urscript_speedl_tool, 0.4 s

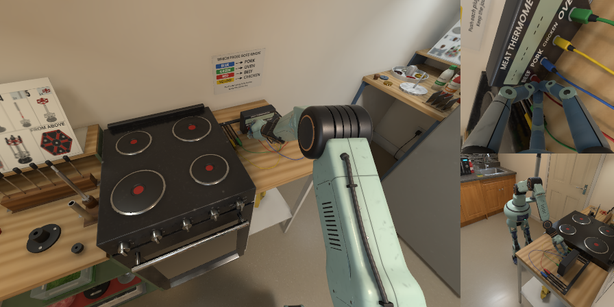R 109 613 736, -29 58 76, 22 81 -54, 1, tips 0 -5 146, 7 7 148, -8 7 147. Base. Camera 668, 0 73 68, 100 0 0

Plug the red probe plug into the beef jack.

speedl(in_tool([0.001, 0.014, -0.041, 0.00, 0.00, 0.00]), a=5)
rq_move(231)
set_thumb([0.000, -0.034, 0.005])
set_index([0.035, 0.019, 0.007])
set_middle([-0.029, 0.016, 0.005])
set_base([0.001, 0.000, 0.001])
